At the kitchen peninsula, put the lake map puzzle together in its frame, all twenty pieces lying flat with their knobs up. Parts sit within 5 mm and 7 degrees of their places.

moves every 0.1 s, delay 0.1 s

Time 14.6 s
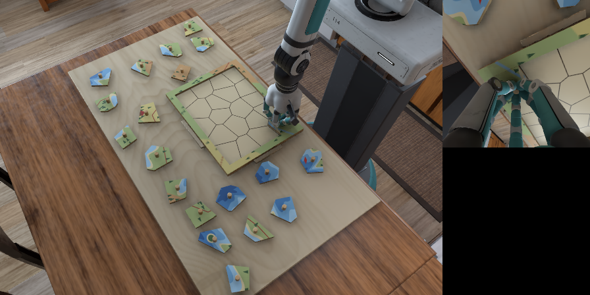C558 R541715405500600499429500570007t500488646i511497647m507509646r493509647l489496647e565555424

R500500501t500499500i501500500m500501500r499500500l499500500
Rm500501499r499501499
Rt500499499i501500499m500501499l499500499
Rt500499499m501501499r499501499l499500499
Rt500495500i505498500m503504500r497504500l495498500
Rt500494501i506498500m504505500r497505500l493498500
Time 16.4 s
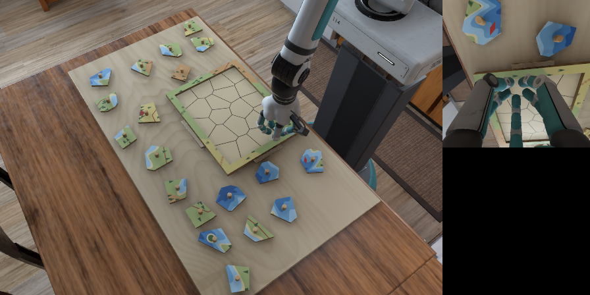C558 R535706387499600502408498539024t500480647i519494647m512516646r488516646l481494646e571554421

R484495447501468501500
R484496448500468501500
R484497448500467502500
R485498448500467502500
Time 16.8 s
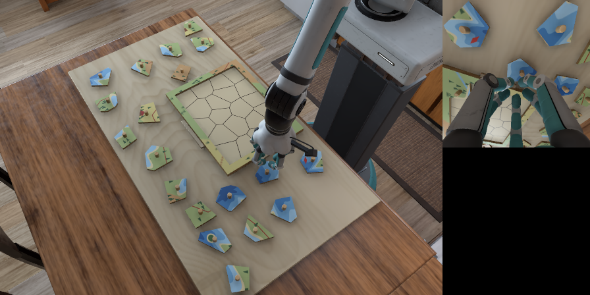C558 R527705360495600502401496483024t500480647i519494647m512516646r488516646l481494646e570562408

R485498448500468502500
R484499448500468502500
R484500448499468502500
R484500448499468502500
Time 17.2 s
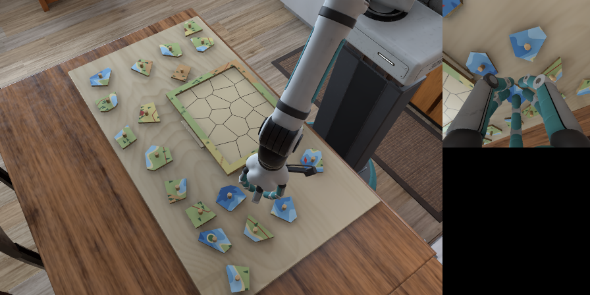C558 R521705339492600501418494443024t500480647i519494647m512516646r488516646l481494646e568570401

R485501448499467502500
R485502448498467502500
R485503449498468502500
R485503453498470502500
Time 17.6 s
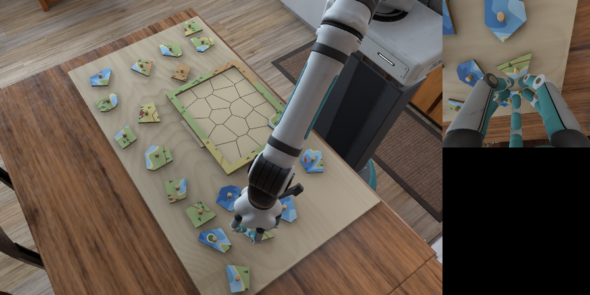C558 R513706312491599495461492409024t500480647i519494647m512516646r488516646l481494646e565589389

R486504457498473502500
R488505464498477501500
R491507471498482501500
R492507475498484501500
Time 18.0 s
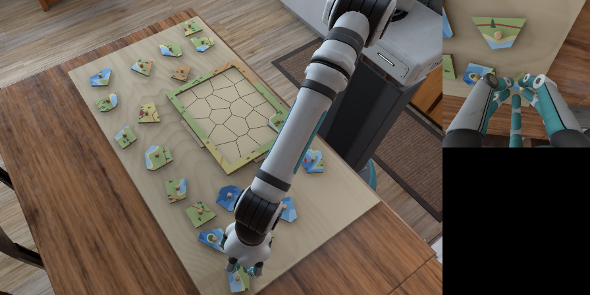C558 R508709295492599490495490401024t500480647i519494647m512516646r488516646l481494646e563609383

R495510483499488501500
R498514491499494501500
R499512497
R500507500499499500500
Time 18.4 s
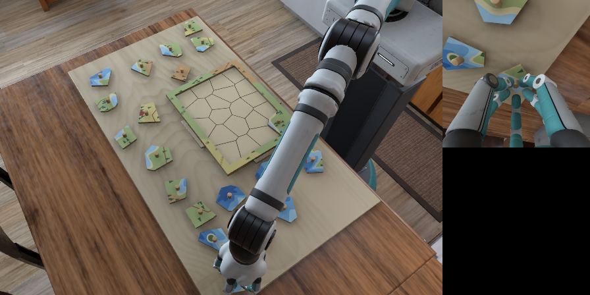C558 R506714290493599489507489401024t500480647i519494647m512516646r488516646l481494646e562624381

R500503502
R500501502
hold
hold
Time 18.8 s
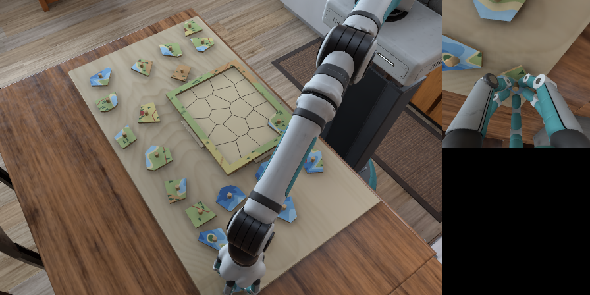C558 R506716289493599488507489401024t500480647i519494647m512516646r488516646l481494646e562627381

hold
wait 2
R502498503
hold
hold
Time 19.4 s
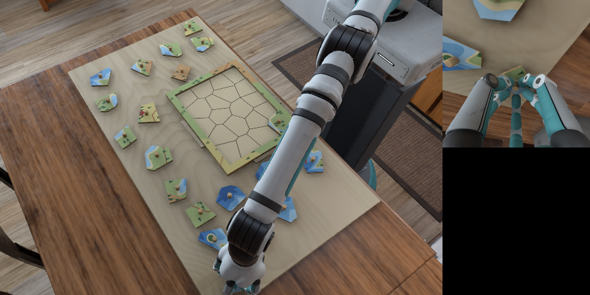C558 R506716290493599488507489401024t500480647i519494647m512516646r488516646l481494646e562625381

hold
R501499504t500501500i499500500l501500500
R501499505t500505500i495501500m498497500r503497500l504501500
Rr503496500l504502500
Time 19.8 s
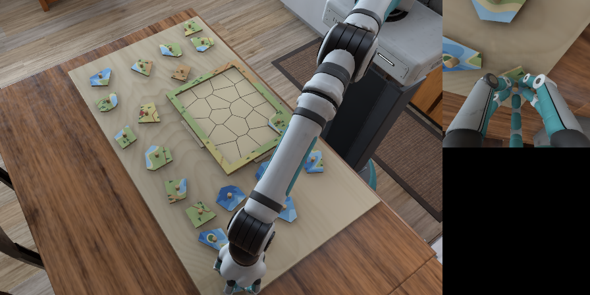C558 R506716290493599488507489401023t500481647i518494647m512516646r488516646l481494646e562623381

Rt500505500i495502500m498497500l505502500
R501499503t500505500i494502500m497496500r503496500l505502500
Rt500505500i495502500r503496500l505501500
Rt500505500i494502499m497496500r503496500l505502500
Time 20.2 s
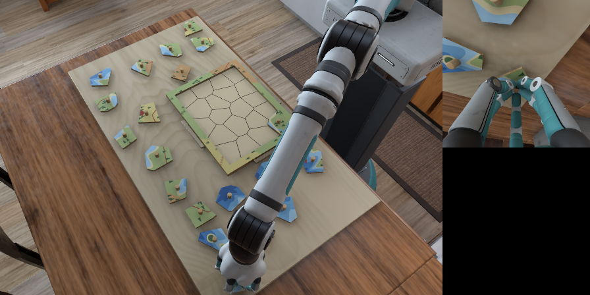C558 R506716290493599488507489401014t500487647i513496647m509513646r491512647l486496647e562623381

Rt500500499i498500499m497496500r500499499l506502499
Rt500500499m498497500l501500499
Rt500505497i493502496m497496497r504494496l506502496
R501496502t500509496i488504493m495493494r507490494l510503493
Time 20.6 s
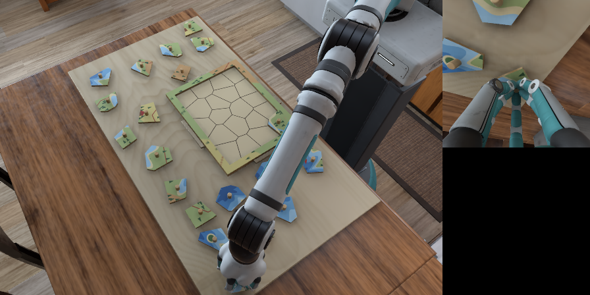C558 R506716290493599488507489401010t500488647i512496648m507511648r492511647l488496648e562623381

R501492502m495492493l511504493
R501486504m495492494l511503494
R502482508500499500500l510503495
R503482518500498500500m495493495
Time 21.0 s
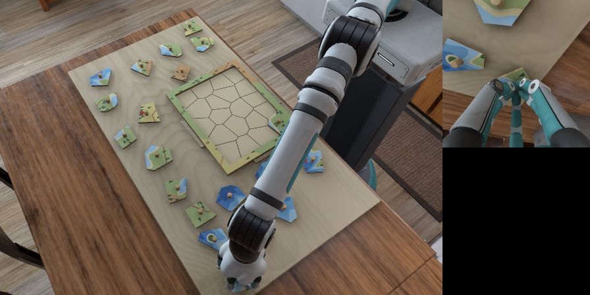C558 R507712291493599488508489401008t500490647i510497647m507510646r493510647l489497647e562616382

R505485527500497500500
R506487533500496500500
R508489540500494500500
R509490546501493499500
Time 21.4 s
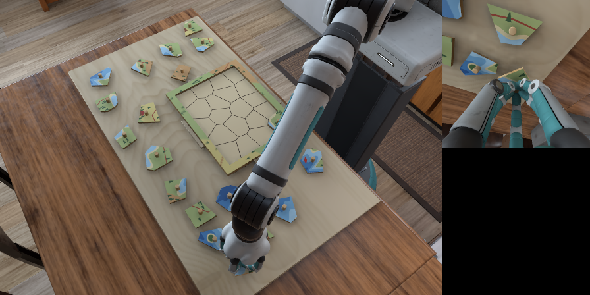C558 R509707303493599488513489402008t500490647i510497647m507510646r493510647l489497647e563594388

R510490552501493499500
R511492558501493500500
R512493562501492500500
R512494563501491499500
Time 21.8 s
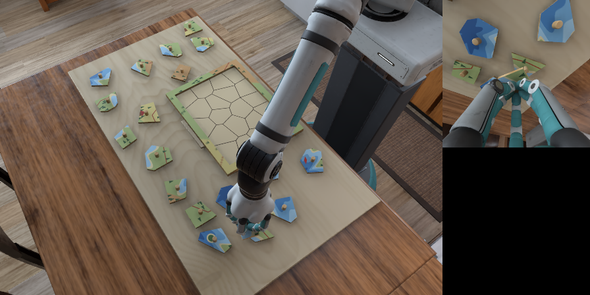C558 R513703323495599487523489403008t500490647i510497647m507510646r493510647l489497647e564579396

R512495562501491499500
R512497562502492499500t500508496m495494496r507490494
R512498562502492499500
R512498562501491500500
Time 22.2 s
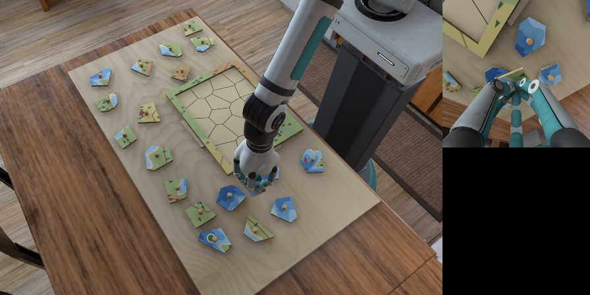C558 R519702353497599488536490407008t500490647i510497647m507510646r493510647l489497647e566562412

R512499562501491500500
R512500562501492500500
R512501562501492500500
R512502562501492499500
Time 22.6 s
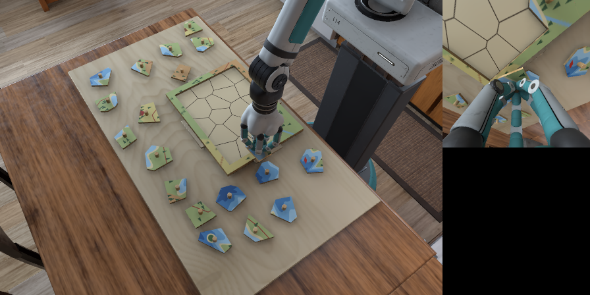C558 R524702380499599488548490413008t500490647i510497647m507511646r493511647l489497647e568553425

R512504561501491499500
R512505561502491500500
R511507555502492500500
R509510547501494500500
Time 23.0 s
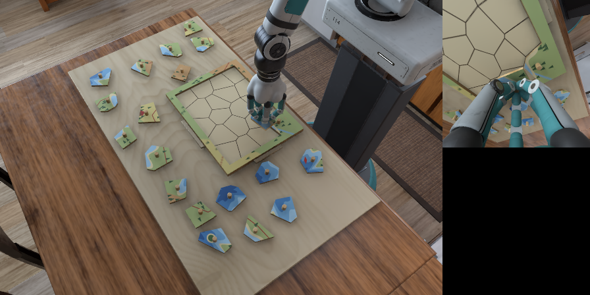C558 R529704407501599489559491420008t500490647i510497647m507511646r493511647l489497647e568550436

R506512534501496500500
R504513521501497500500
R502511510
R502509504
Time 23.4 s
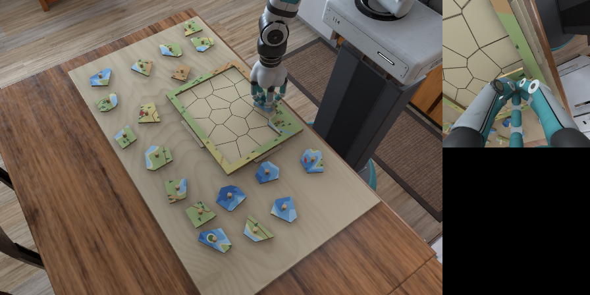C558 R531709419502599490564491424008t500490647i510497647m507511646r493511647l489497647e563552439

R501505501
Ri489504494m495495497r508489493l510502495
R500500501
hold
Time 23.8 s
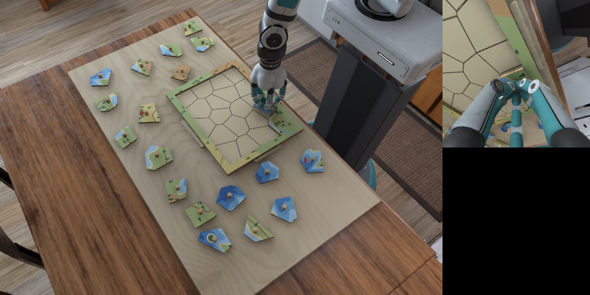C558 R532711419502600490564492424008t500490647i510497647m507511647r493511647l489497647e562553438

hold
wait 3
R501500500
hold
R500500500
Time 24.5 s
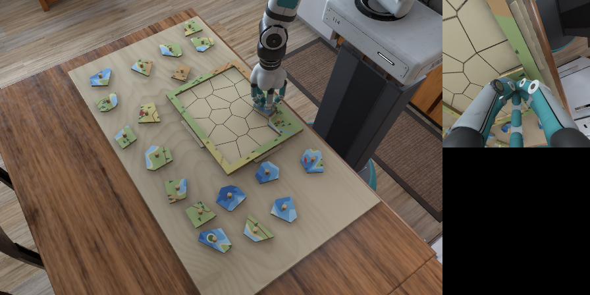C558 R532712419501600490564492424008t500490647i511497647m507511647r493511647l489497647e561553438

hold
hold
R501499502497498500500
R500500502495497500500
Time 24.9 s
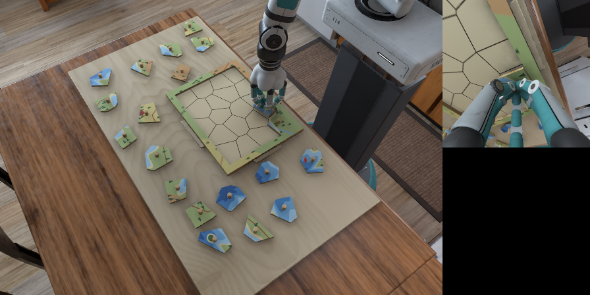C558 R531712419502599490564491424008t500490647i511497647m507511647r493511647l489497647e561553438

hold
hold
R500500501499500501500
R500501501
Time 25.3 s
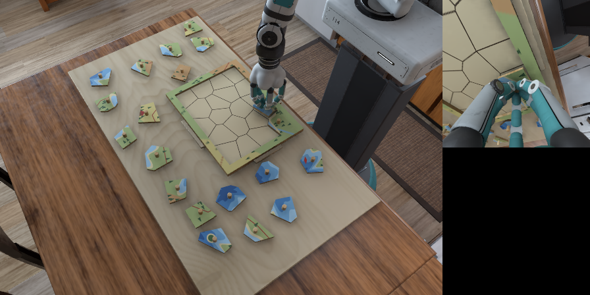C558 R531712419502599486566488426008t500490647i511497647m507511647r493511647l489497647e560553439

R501502501500500500500t500509495m496494496r508488492
R501504501
R502504501
R503503501
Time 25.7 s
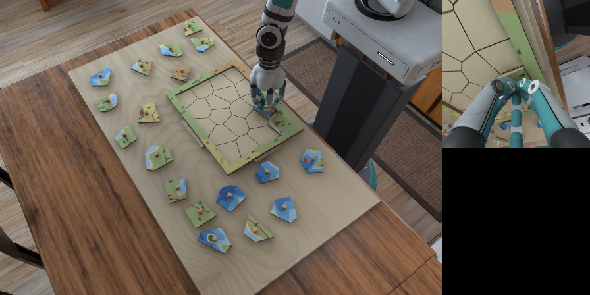C558 R531713419501599486566488426008t500490647i511497647m507511647r493511647l489497647e559554439

R503502501
hold
hold
hold
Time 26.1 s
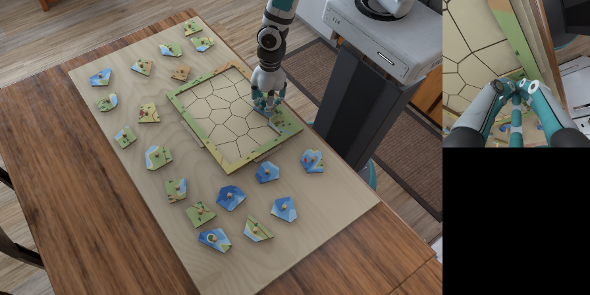C558 R532714419501599486566488426008t500490647i511497647m507511647r493511647l489497647e558555438

R500500501t500504497i494502497m498497498r504494496l505501497
Rt500501500i499500500m500499500r500499500l501500500
Rt500499500i501500500m500501500r500501500l499500500
Rt500499500m500501500
Ri501500499m501501499r500500499l499500499
Rt500499500r499501500l499499500
R501500501t500494500i505498500m503504500r497504500l495498500
Rt500490499i509496499m504506500r495506499l493497499
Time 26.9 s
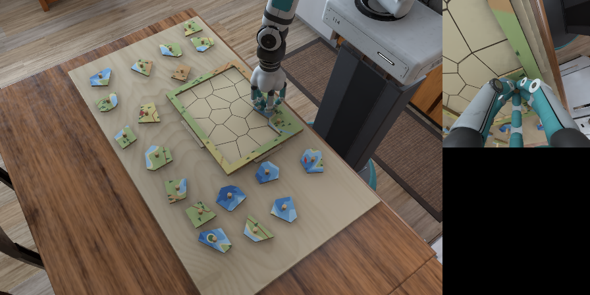C558 R532715419501599486566488426013t500488647i513497647m509513646r492513647l487497647e558555438

Rt500493499i507497499m503504500r496504499l495498499
Rt500497500i503498500r498501500
R500498501m500499500
R500495501m500499500
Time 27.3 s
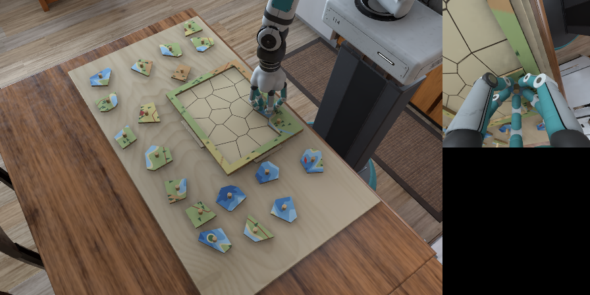C558 R532715419501599486566488426025t500480646i519494647m512517646r488517647l481494646e558555438

R500491501
R499486500
R492483496500497500500
R478482490501493500500
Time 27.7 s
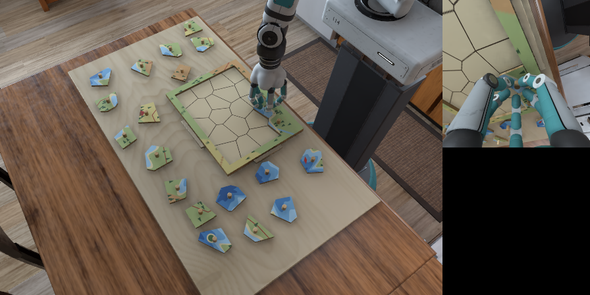C558 R531710419501599486566489426024t500480647i519493647m512516646r488516647l481494646e563552440

R466483485502491500500
R459485481502489500500
R456488479503487500500
R454490479503486501500
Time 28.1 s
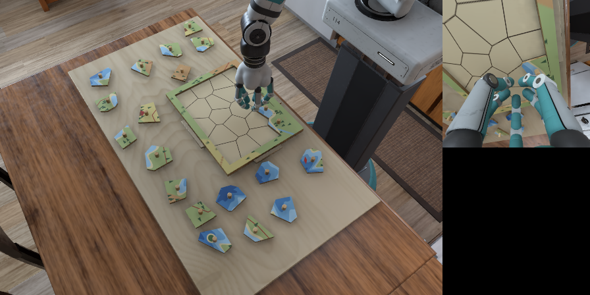C558 R516703411503599489577491437024t500480647i519493647m512516646r488516647l481494646e560554437

R454490479502487502500
R454491479502487501500
R454492479502487501500
R454493479502487502500
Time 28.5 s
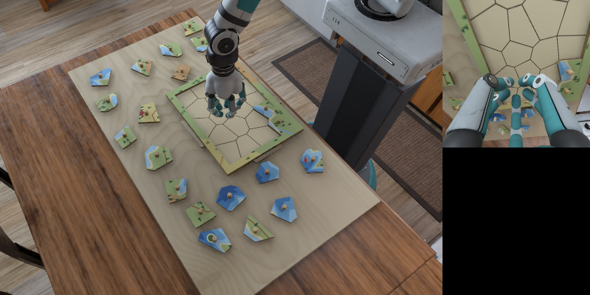C558 R495700402504600494588494454024t500480647i519493647m512516646r488516647l481494646e553561432

R454493479502486502500
R454494479502486502500
R456495479501487502500
R459495481501488502500
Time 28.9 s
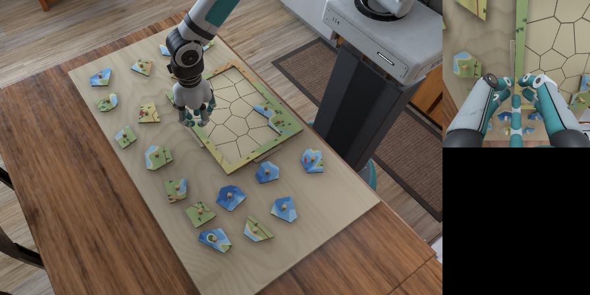C558 R476697394503600498595497471024t500480647i519493647m512516646r488516647l481494646e546569428

R465495484501490502500
R474496488501493502500
R482497492500495502500
R489498496500497501500
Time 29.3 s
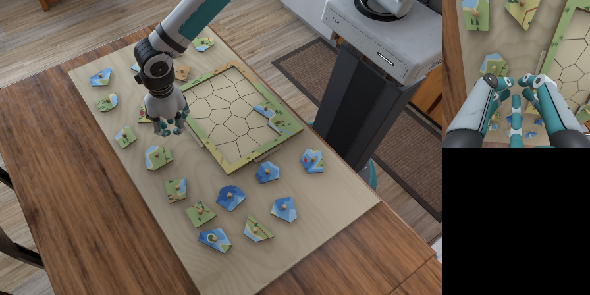C558 R460696386501600500599499486024t500480647i519493647m512516646r488516647l481494646e539582423

R494499498500498501500
hold
hold
hold
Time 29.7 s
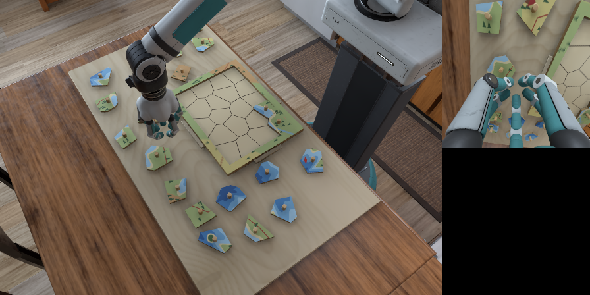C558 R457696384500600500599500489024t500480647i519493647m512516646r488516647l481494646e538583423

B500498500
B500488500
R500499502 B499473499
B499459499
